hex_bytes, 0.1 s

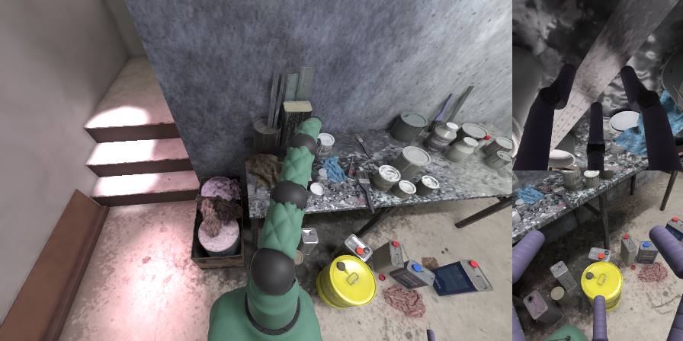R 445 632 -49, 49 33 81, 84 -41 -35, 102. L 277 858 757, 0 100 0, 44 0 90, 50. Camera 919, 0 79 61, 100 0 0

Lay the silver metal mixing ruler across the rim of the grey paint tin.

8008008018008008000017FE8047558008008009A0
